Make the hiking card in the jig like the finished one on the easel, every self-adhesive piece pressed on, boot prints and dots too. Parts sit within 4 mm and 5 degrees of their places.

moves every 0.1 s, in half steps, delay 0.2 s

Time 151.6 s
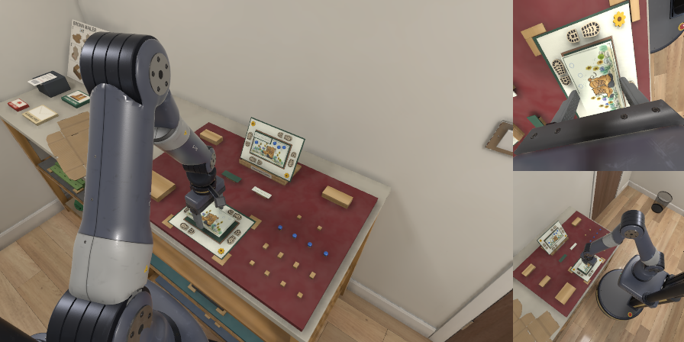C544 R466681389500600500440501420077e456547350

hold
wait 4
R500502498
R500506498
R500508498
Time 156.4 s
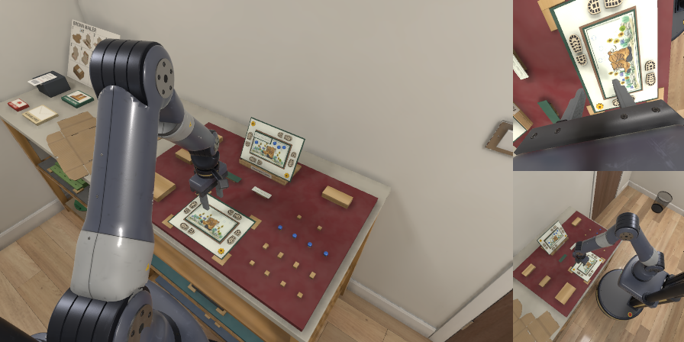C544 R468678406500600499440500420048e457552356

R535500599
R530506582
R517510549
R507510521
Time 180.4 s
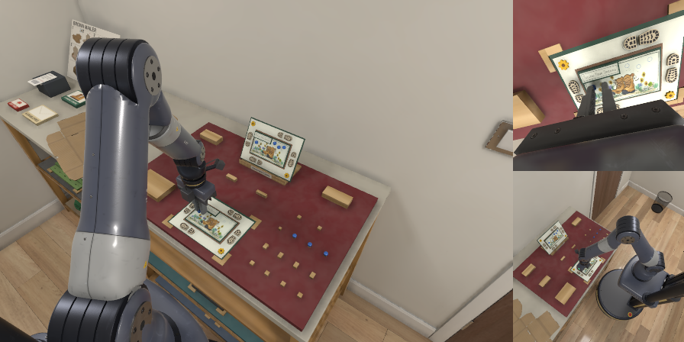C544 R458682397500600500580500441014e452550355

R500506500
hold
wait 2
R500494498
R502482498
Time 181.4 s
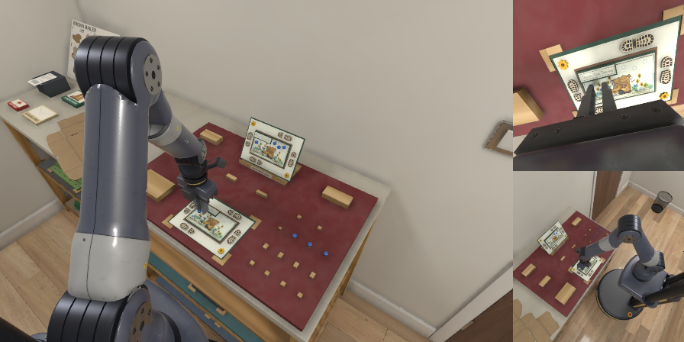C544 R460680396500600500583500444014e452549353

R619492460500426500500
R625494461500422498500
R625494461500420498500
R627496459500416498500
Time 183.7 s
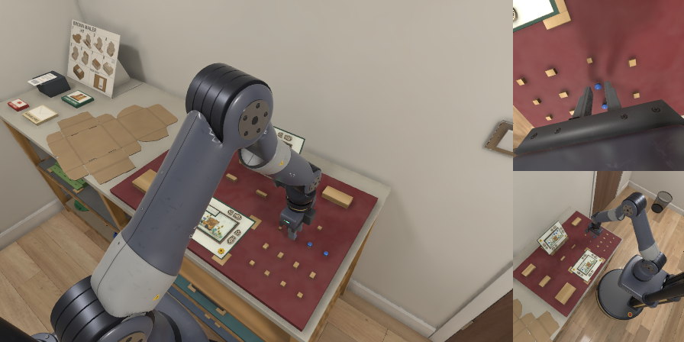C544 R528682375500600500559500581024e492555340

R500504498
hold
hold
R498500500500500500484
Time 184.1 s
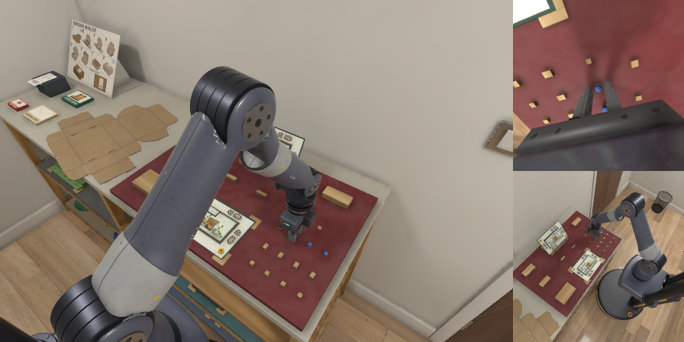C544 R528684375500600500559500581024e493557341

hold
hold
R500498498
hold
hold
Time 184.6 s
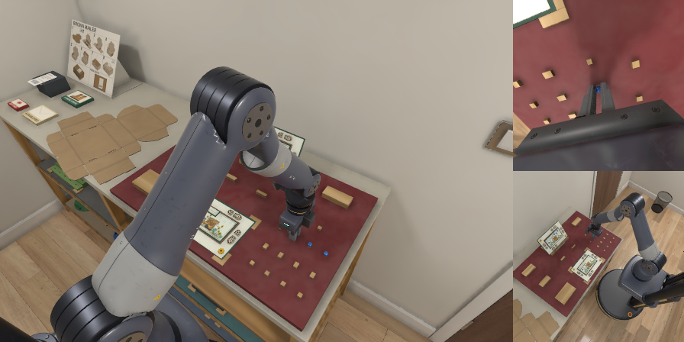C544 R528685375500600500559500581011e493557341

R500488498500500500497
R496480500
R477476506
R453476513
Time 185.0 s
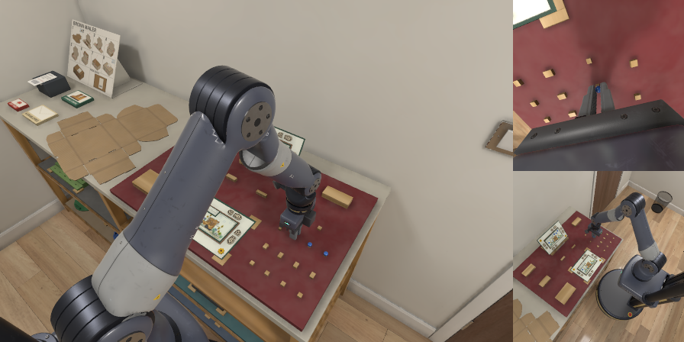C544 R528683375500600500559500581010e493556341

R424482523
R400492531
R389496534
R389496532
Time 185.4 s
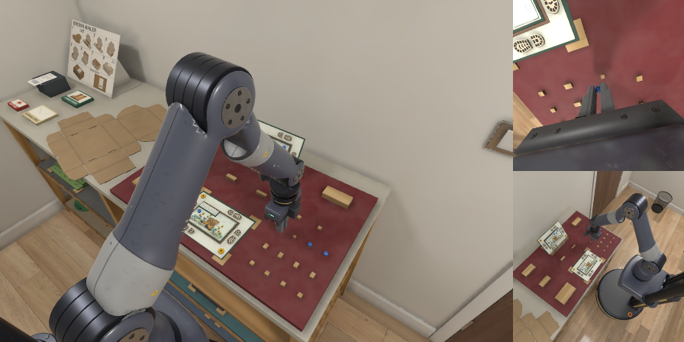C544 R515679379500600500559500581010e486552341

R391496534
R391498534
R398500531
R406502529
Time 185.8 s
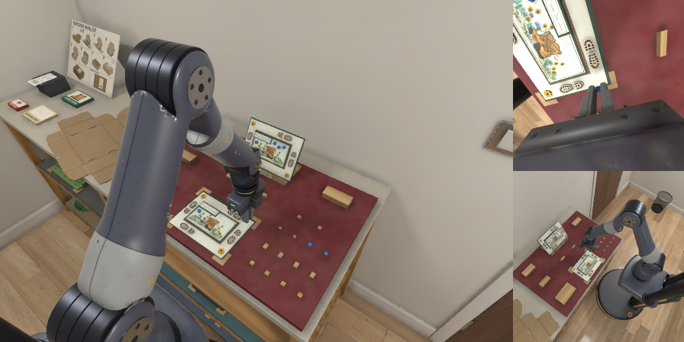C544 R491679387501600499559500581010e472548346

R434506519
R467510508
R490508501
hold
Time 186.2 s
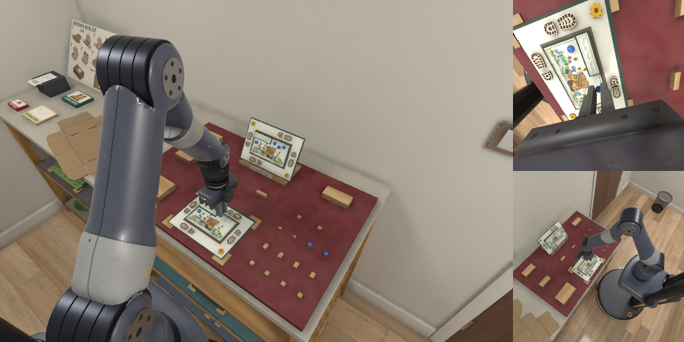C544 R474680393501600500559500581010e461548351

hold
hold
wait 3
R500504498
R500512498
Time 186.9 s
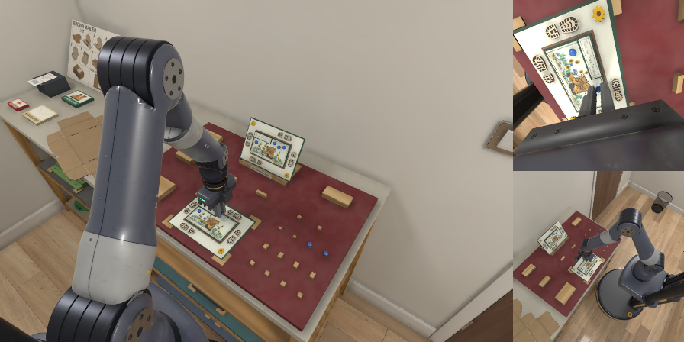C544 R473681393500600500559500581010e461549352

R500516498
R500514498
R500508498
hold
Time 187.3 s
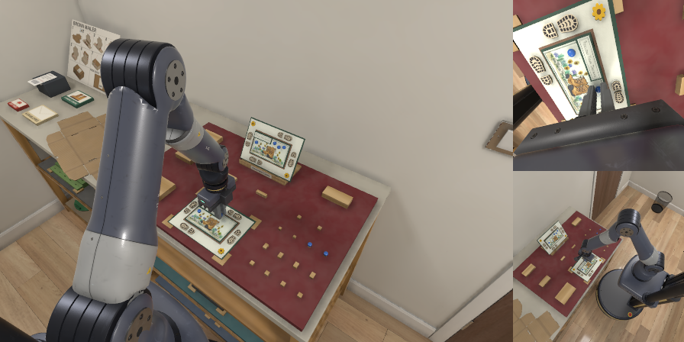C544 R473683393500600500559500581010e461550353

R500500498
R500500498502500500504
hold
hold
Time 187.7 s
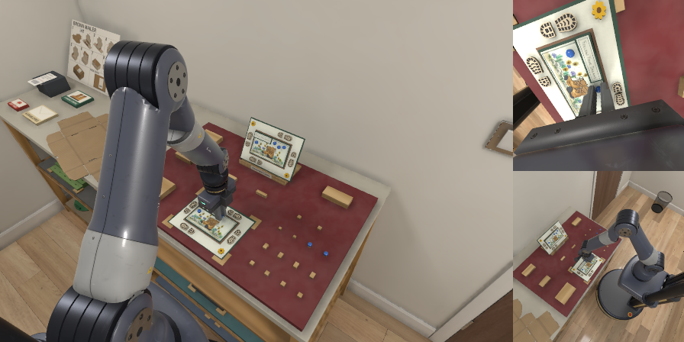C544 R473684393500600500559500581010e461551354

hold
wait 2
R500490498
R500480498
R496482494
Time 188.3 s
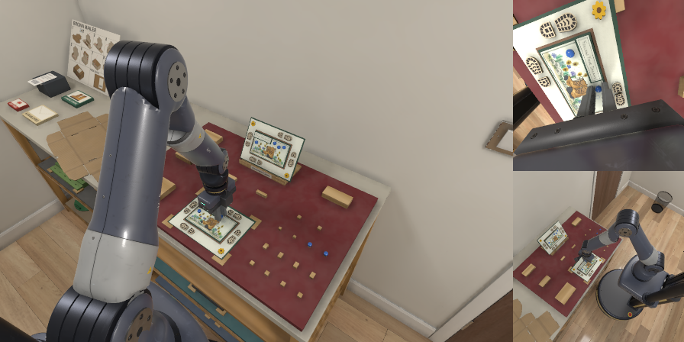C544 R473684393500600500559500581014e461551354

R493490489
R493498487
R495502488
R497506492
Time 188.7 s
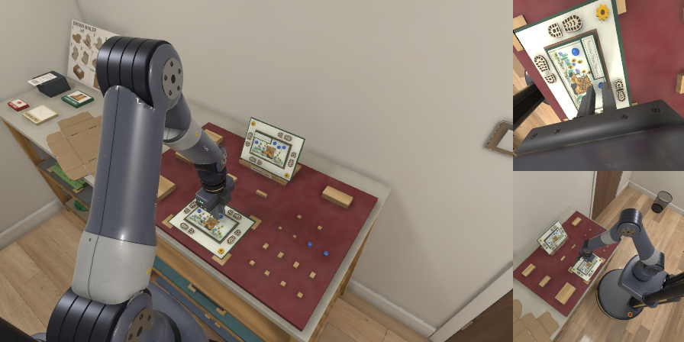C544 R472681391500600500559500581014e460549351

R498508498
R500508498
R500508498
hold
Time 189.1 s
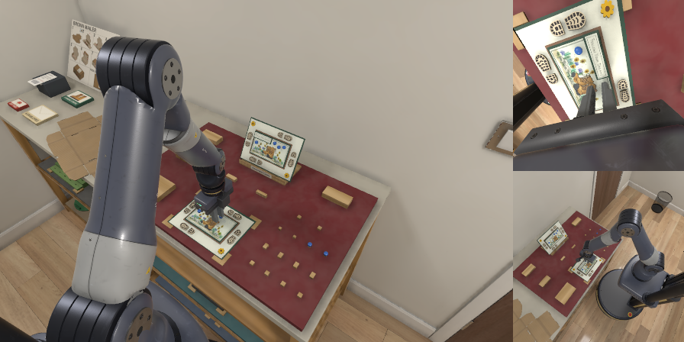C544 R471683390500600500559500581014e460549352

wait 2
R500494498
R502482496
R510478495
R527480490
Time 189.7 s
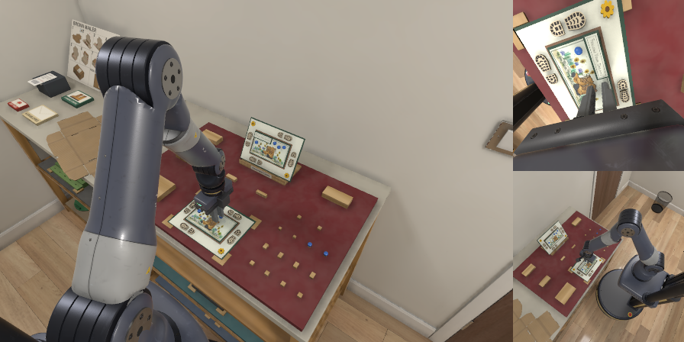C544 R471682390500600500559499581014e460549352

R562486476
R597490465500500500510
R615492460
R621494458
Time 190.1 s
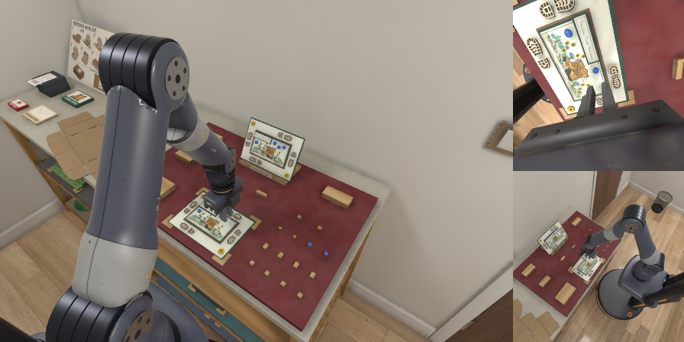C544 R481679387500600500559500581015e464547348

R621496456
R619498456
R621498454
R619498456
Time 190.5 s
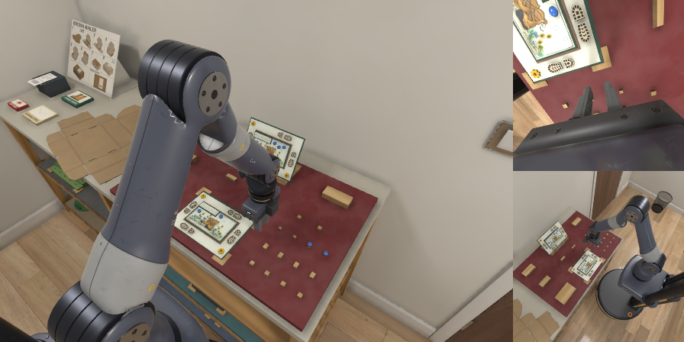C544 R507677378500600501559500581024e478547342

R611500462
R595504467
R560510478
R525514490
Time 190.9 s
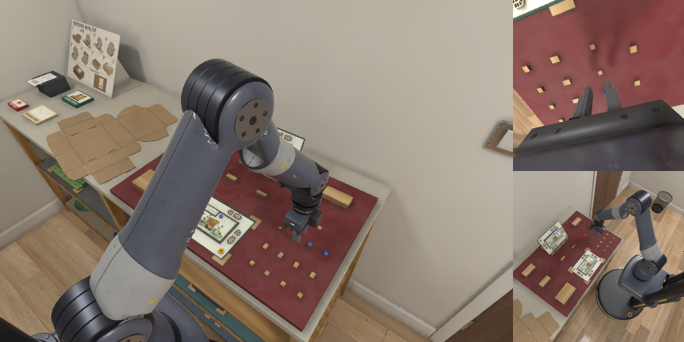C544 R533678369499600501559500581024e492552335

R506510496
hold
hold
hold
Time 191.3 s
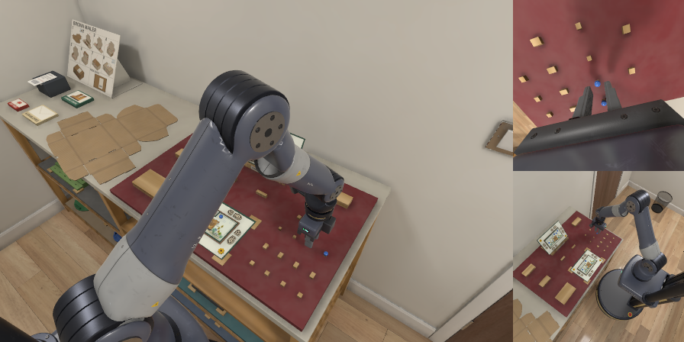C544 R539680367500600500559500581024e497555334

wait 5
R498498500
hold
hold
hold
R498508498
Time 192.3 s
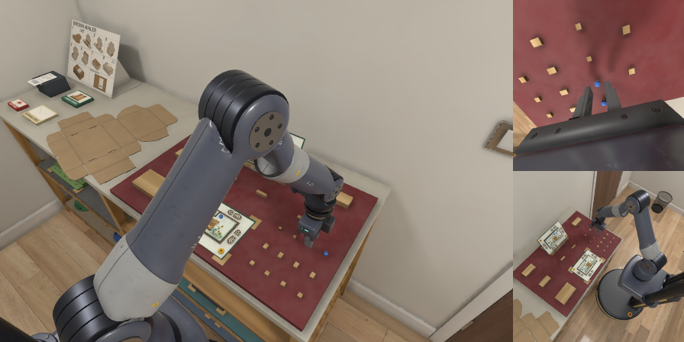C544 R539680367500600500559500581024e497555334

R498516498
R498518498
R500516500
R500510500
R500504498
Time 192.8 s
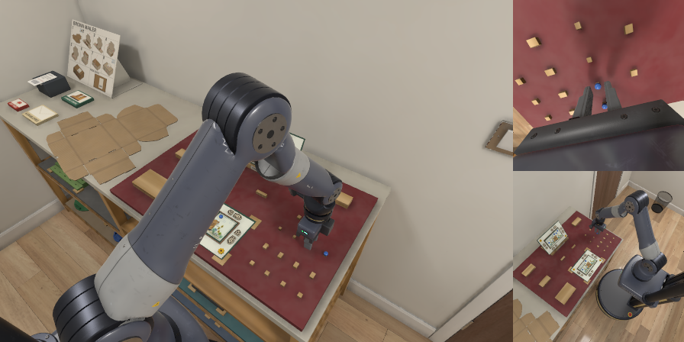C544 R538683367500600500559500581024e498557335

hold
R498500498
R498500500498500500484
hold
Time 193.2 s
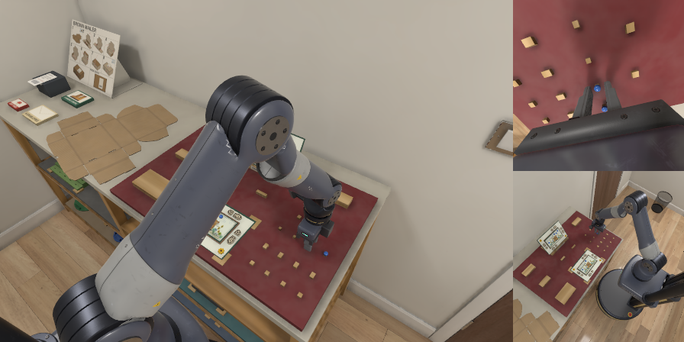C544 R539684367500600500559500581024e499558336

hold
hold
hold
hold
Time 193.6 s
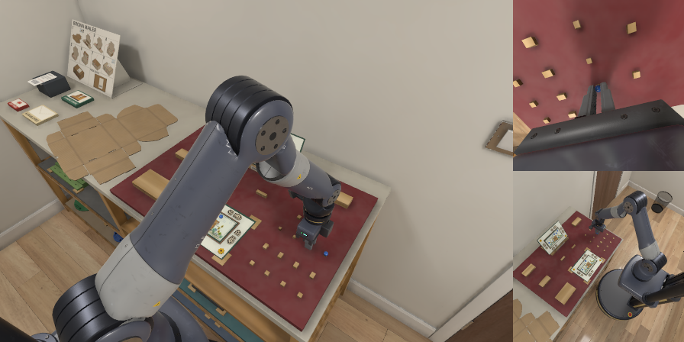C544 R538685367500600499559500581011e499558336

R498488498502500500497
R494478500
R469474508
R441476518
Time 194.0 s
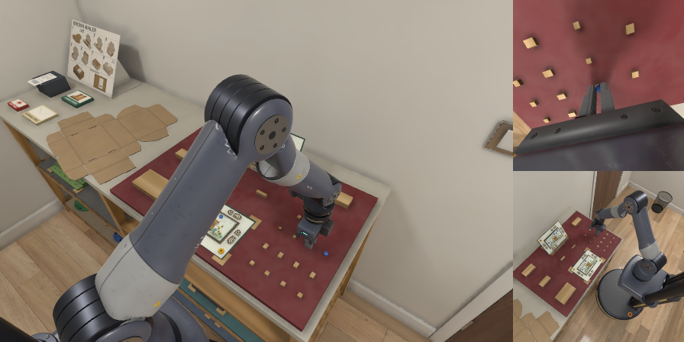C544 R538683367500600500559500581010e498557336

R410484530
R389492536
R379496540
R377496539
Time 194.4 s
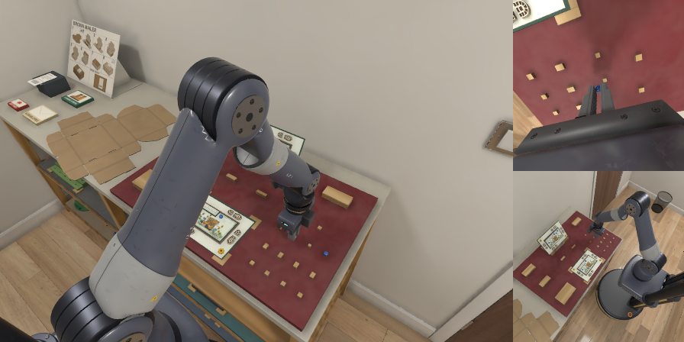C544 R523679372500600500559500581010e490552337

R381496538
R381496538
R385498536
R393502535
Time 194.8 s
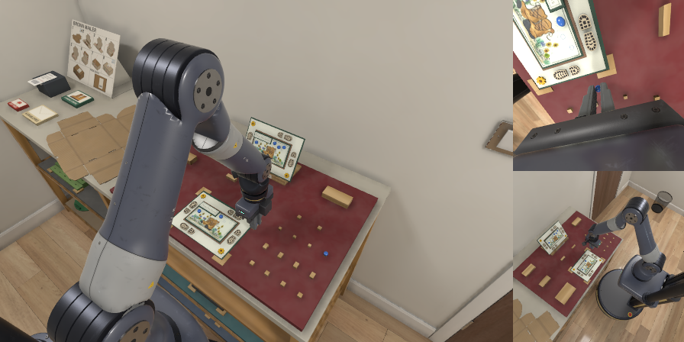C544 R497678381501600500559500581010e476548343

R428508523
R461512513
hold
R498502500
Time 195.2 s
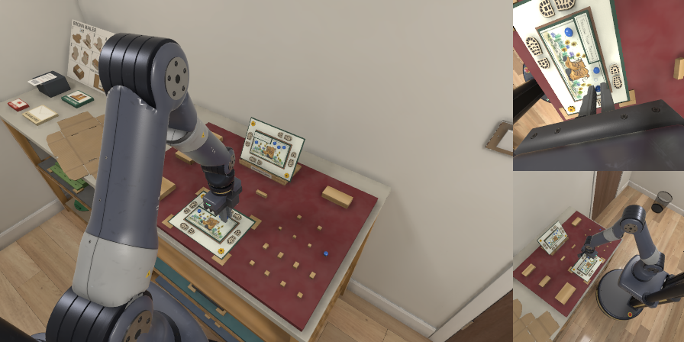C544 R477680388501600500559500581010e463547348

hold
hold
R500498498
hold
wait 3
